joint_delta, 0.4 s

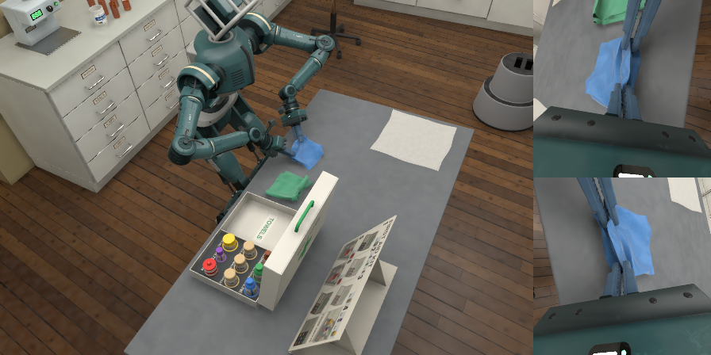R joints 80 68 -110 133 -150 35 -6, 409 -153 30, 55 48 -69, 79 -2 61, 6. L joints 75 24 -103 121 -158 57 16, 407 -66 30, 52 -53 -66, -79 0 -62, 5. Torso joints 326. Base. Camera 1055 -1300 1343, -38 56 -74, 87 49 -8

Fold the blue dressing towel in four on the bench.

R568499511498618515439501 L547505528498575495470502 B500500500
